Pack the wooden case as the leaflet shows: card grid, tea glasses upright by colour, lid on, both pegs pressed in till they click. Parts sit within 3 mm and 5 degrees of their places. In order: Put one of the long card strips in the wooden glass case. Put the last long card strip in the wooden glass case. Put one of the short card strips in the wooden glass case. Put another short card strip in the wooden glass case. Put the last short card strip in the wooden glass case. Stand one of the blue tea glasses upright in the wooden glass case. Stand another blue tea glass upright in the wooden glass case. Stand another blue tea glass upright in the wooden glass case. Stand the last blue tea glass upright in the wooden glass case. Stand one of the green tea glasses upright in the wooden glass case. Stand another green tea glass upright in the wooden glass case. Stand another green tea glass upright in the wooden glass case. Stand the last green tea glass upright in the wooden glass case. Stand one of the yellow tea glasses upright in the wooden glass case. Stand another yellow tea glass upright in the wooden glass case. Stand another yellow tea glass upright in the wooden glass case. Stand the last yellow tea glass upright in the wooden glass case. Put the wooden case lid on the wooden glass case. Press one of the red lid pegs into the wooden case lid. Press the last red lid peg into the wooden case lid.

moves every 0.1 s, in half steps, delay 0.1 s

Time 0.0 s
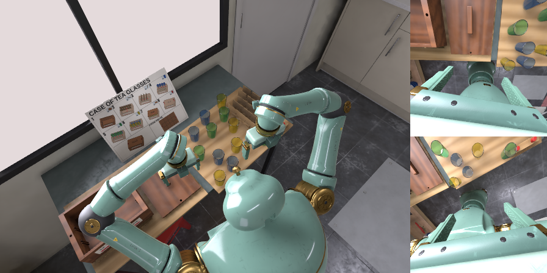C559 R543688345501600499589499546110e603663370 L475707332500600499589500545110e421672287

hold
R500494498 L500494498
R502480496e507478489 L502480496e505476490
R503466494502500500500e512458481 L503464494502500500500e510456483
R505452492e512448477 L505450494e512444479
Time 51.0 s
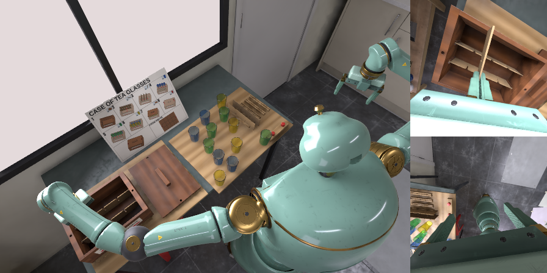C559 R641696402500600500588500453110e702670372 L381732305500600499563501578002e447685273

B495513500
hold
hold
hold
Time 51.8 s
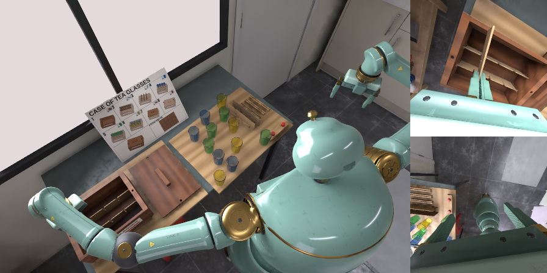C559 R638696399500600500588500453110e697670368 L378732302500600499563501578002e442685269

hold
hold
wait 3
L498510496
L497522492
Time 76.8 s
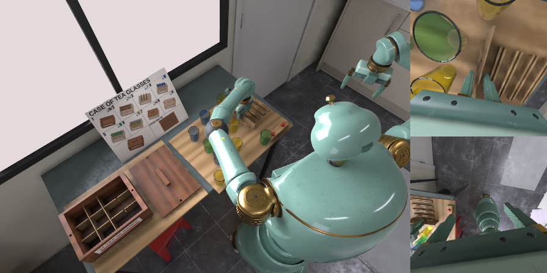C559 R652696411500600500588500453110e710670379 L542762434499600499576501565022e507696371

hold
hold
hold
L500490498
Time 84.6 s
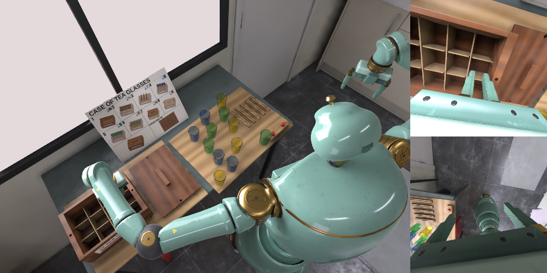C559 R652696410500600500588500453110e710670379 L408740329499600500578501562018e457686274

L572496582500494498500
L574500584502494496500
L574500584502494496500
L572498582502492498500
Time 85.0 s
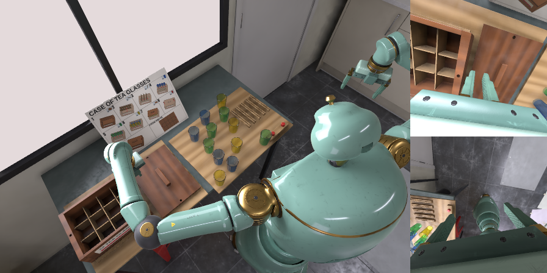C559 R652696411500600500588500453110e710670379 L422739345500600500576500565018e455686281

L572498584502492498500
L572498582502494496500e493494562
L572500582502494496500e497492566
L572498584502492498500
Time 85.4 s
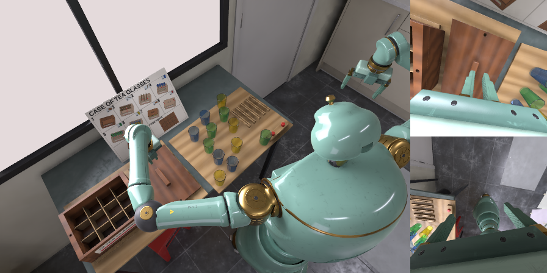C559 R652696411500600500588500453110e710670379 L440739366501600501572498570018e454686294

L572498582502492498500
L572498582502494498500
L572498582502494498500
L572498582502494498500
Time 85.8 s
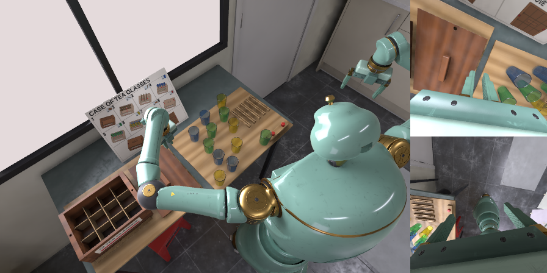C559 R652696411500600500588500453110e710671379 L453739382502600502568497573018e455685310

L572498582502494498500
L570498582502492498500
L570500582504492498500
L572502582504494498500
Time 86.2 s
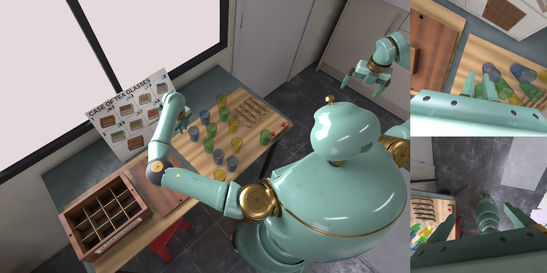C559 R652696411500600500588500453110e710671379 L469739400503600503564496577018e460685329

L570506580502496498500
L566512577502496498500
L554520564
L536526542
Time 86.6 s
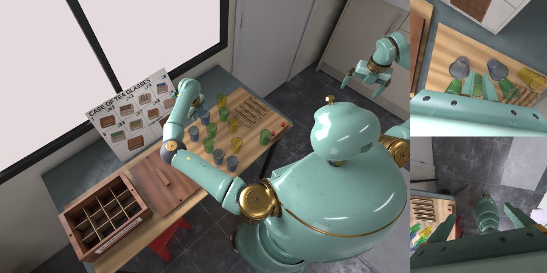C559 R652696411500600500588500453110e710671379 L486740421504600505560494580018e471685346

L518526522
L505518507
L500510500
L498504498
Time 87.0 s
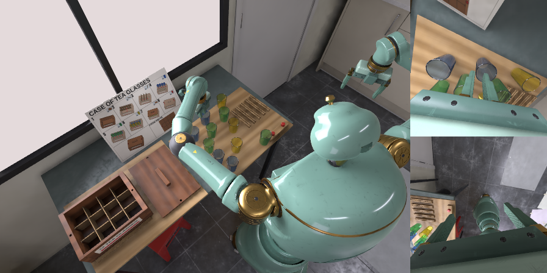C559 R652696411500600500588500453110e710671379 L492745427504600505560494580018e476688352

L498502498
hold
hold
hold
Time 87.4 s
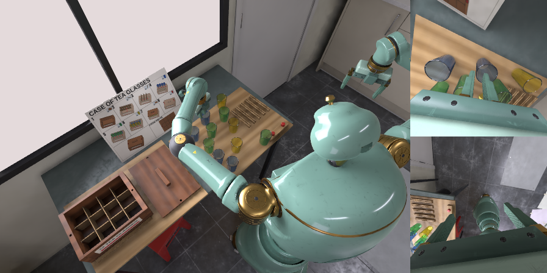C559 R652696411500600500588500453110e710671379 L491746427504600505560493580018e476689352

L498518498500500502500
L496536496498498502500
L498538498
L500528500
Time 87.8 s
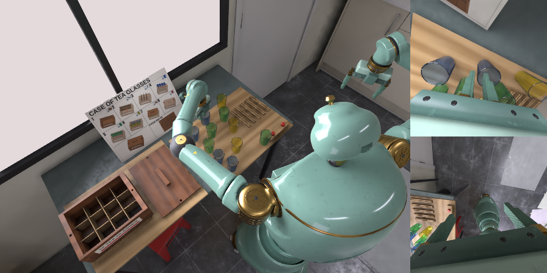C559 R652696411500600500588500453110e710671379 L491752426504600504559494580018e476691352

L500514500
L502504498
hold
hold
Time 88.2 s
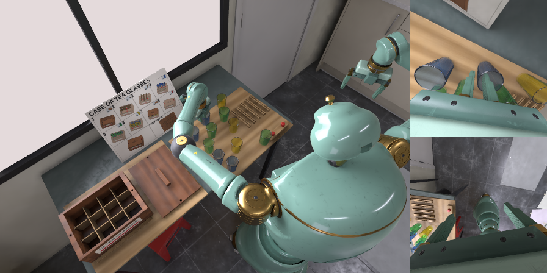C559 R652696411500600500588500453110e710671379 L491754426503600504559494580018e476693353

L500498500500500500482
hold
hold
hold
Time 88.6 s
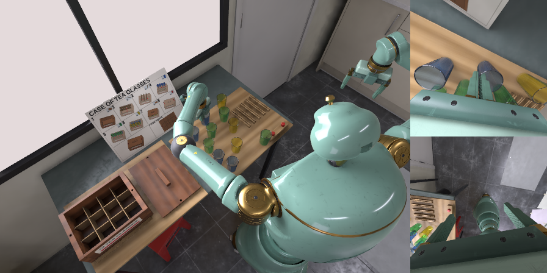C559 R652696411500600500588500453110e710671379 L491754427503600504559494580004e476693353

L500496498
L500482498
L500460498
L500436498
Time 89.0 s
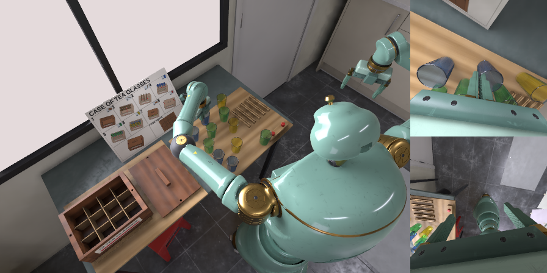C559 R652697411500600500588500453110e710671379 L491752426503600504559494580004e476692353

L498416498
L493406489
L482404480
L462420460
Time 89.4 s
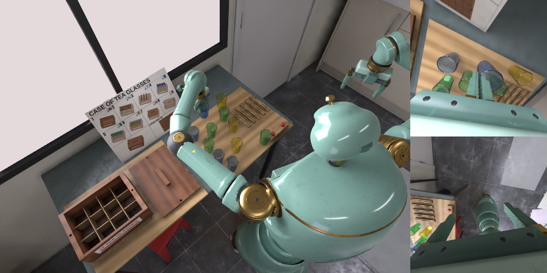C559 R652697411500600500588500453110e710671379 L490734425503600505559494580004e475683351

L444444442500498500500
L431468430500492500500
L425486426498488500500
L426496424498488500500
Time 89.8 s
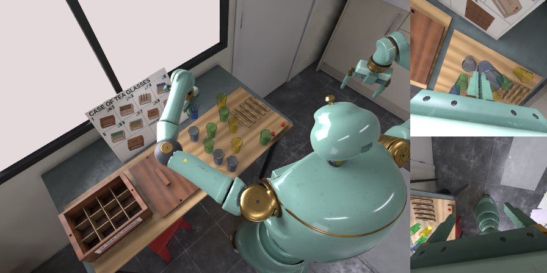C559 R652696411500600500588500453110e710671379 L479723415503600505557494582004e467677340

L426498424498486500500
L426500424498486500500
L424502424500486500500
L424500424500484500500
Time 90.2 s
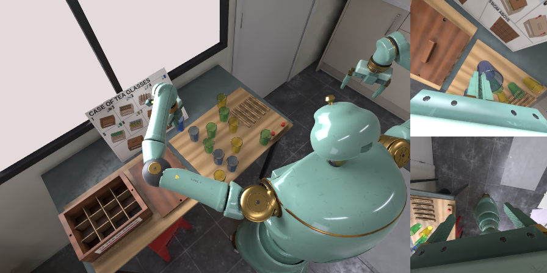C559 R652696411500600500588500453110e710671379 L463723398502600505549495587004e458678323

L426500424498484500500
L427500426498486500500
L425498426500486500500
L425498426500486500500
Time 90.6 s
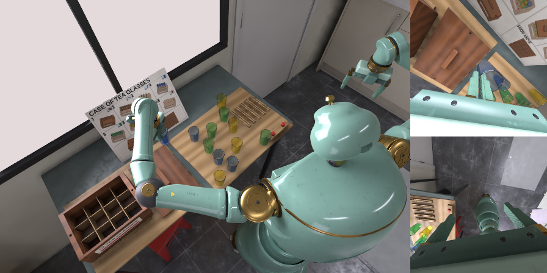C559 R652696411500600500588500453110e710671379 L445723380502600505537495593004e454680308

L426500424500486500500
L427500426500486500500
L427498426500486500500
L425498426500484502500
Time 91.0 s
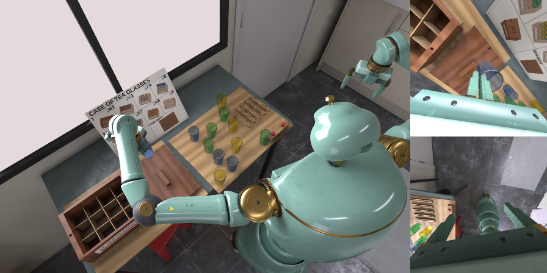C559 R652696411500600500588500453110e710671379 L428723363502600506527494596004e454682295

L425500426500484502500
L427500426498486500500
L427500426498488500500
L429502428500490502500
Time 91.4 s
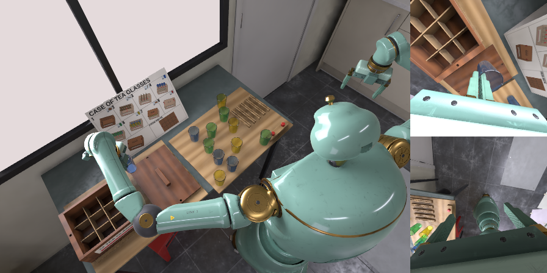C559 R652696411500600500588500453110e710671379 L414723349502600505517495598004e454683288

L433504433500492502500
L447508448
L465510466
L484510484
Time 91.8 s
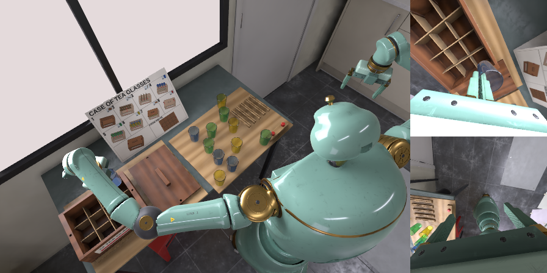C559 R652696411500600500588500453110e710671379 L399725334501600505511495599004e454683286

L496508496
L500506500
hold
hold
